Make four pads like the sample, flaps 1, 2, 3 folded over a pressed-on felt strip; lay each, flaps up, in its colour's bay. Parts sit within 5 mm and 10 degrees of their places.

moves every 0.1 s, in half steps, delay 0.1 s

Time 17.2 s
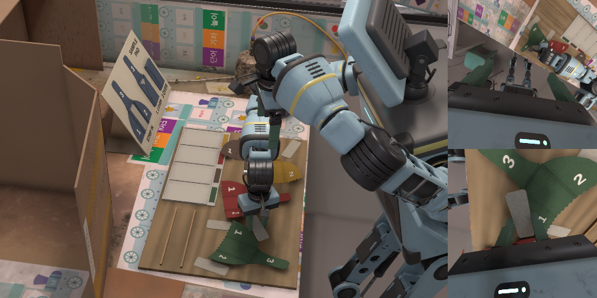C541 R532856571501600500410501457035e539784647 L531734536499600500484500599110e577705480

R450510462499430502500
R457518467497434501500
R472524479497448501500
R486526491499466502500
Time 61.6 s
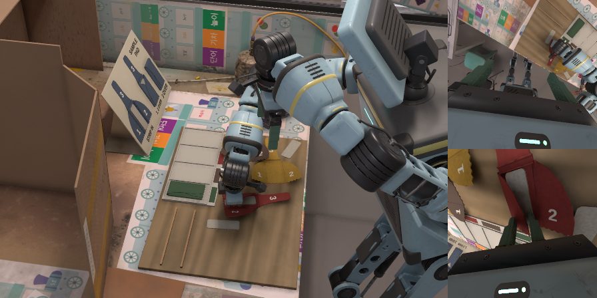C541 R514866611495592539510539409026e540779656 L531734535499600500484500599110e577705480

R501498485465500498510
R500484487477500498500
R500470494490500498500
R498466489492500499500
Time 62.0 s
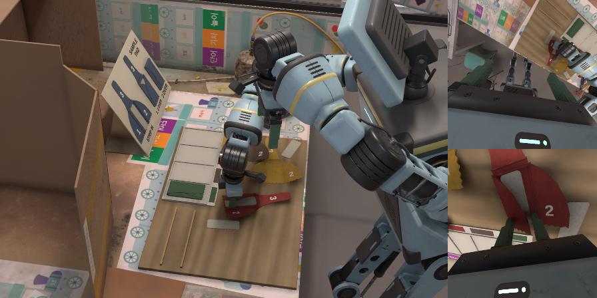C541 R514864608498598519511519403036e543777664 L531734536499600500484500599110e577705480

R497472484487500500518
R497484478484500498500
R498492471482500498540
R496498471480502497540
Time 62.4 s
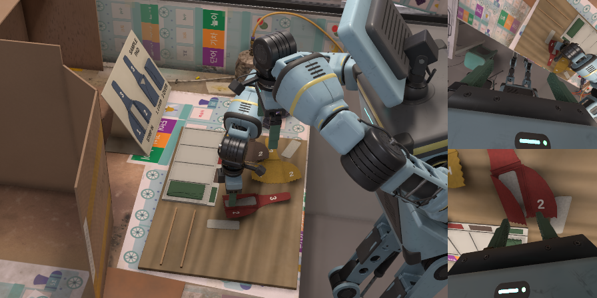C541 R514858604499600509512509401061e544776667 L531734536499600500484500599110e577705480

R496500475482502498538
R498502487489500500500
hold
R501500498498500499500
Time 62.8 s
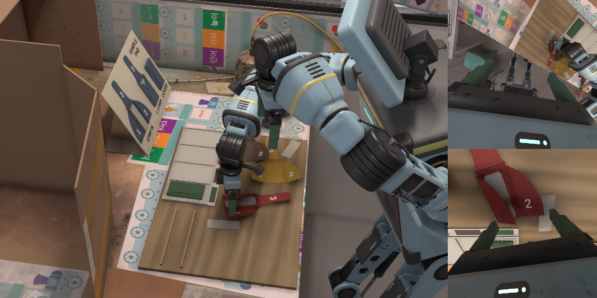C541 R513858600500600499511499401106e544777668 L531734536499600500484500599110e577705480

hold
hold
hold
hold
R502528501500498500500
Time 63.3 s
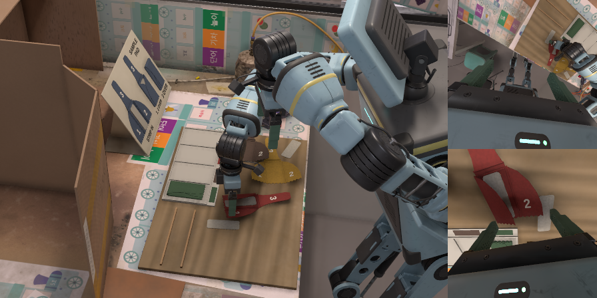C541 R513858600500600498511498401106e544777668 L531734536499600500484500599110e577705480

R503552499500496500500
R503546497500496500500e497518484
R500524494
R499516496
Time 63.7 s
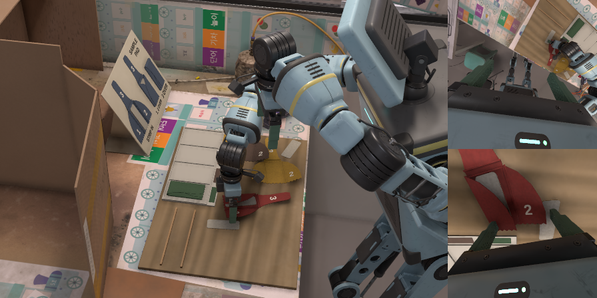C541 R514867599500600498514498401106e544780665 L531734536499600500484500599110e577705480

R503518499
R501514504
R500514511499500497485
hold
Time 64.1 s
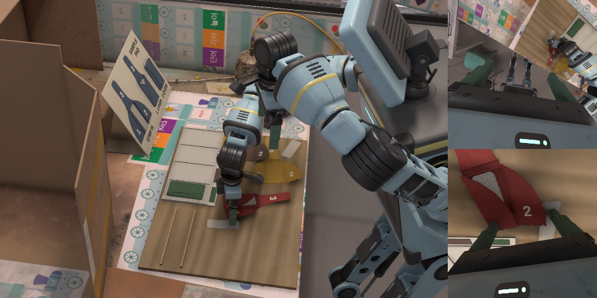C541 R514868600500600500513500401100e544781664 L532734535499600500484500599110e577705480

hold
hold
R501512503494500500500
R501506503482500498500
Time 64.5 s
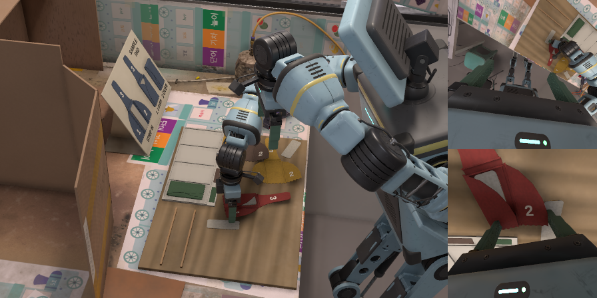C541 R514868600500600500513500401092e544781665 L532734536499600500484500599110e577705480

R501498504468500495496
R499496508462500494500
R500498511459500496494
R500498513461500496500
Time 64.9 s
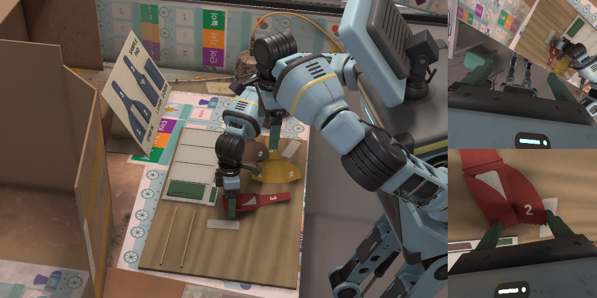C541 R514865601503597475513475404083e550781676 L532734536499600500484500599110e577705480

R499500515463502495494
R498502518463502495500
R498504516467500497492
R498512510494500500500
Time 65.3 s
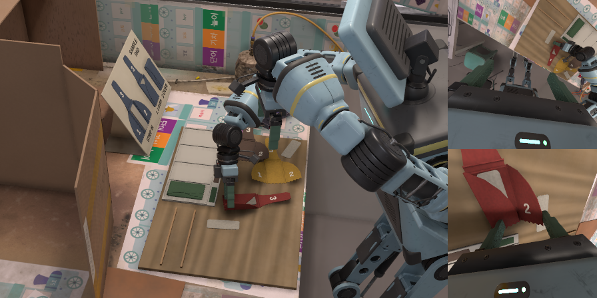C541 R513863604507587451512451414067e558784684 L532734536499600500484500599110e577705480

R502518501523500502506e478488479
R504524495535500502500
R505526498537500503500
R506528502537500503497
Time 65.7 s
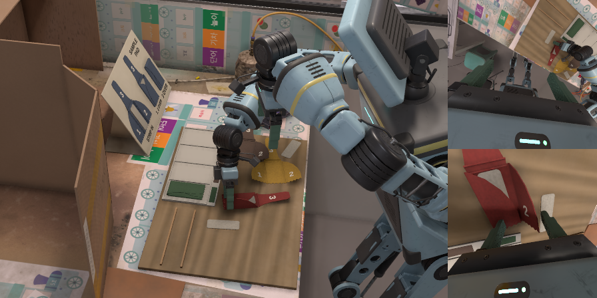C541 R513865603504595468513468406073e554781680 L531734535499600500484500599110e577705480

R504526506535498502491
R504520508522498499500
R502514507507500498493
R502512507
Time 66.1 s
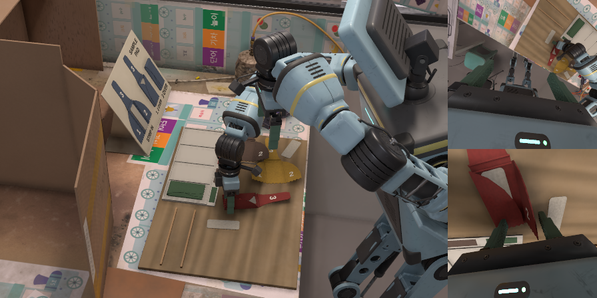C541 R513867604501599490513490401056e548780672 L531734535499600500484500599110e577705480

R503510503496500499500
R503508510484500498500
R501506515472500496490
R501506522468500495500
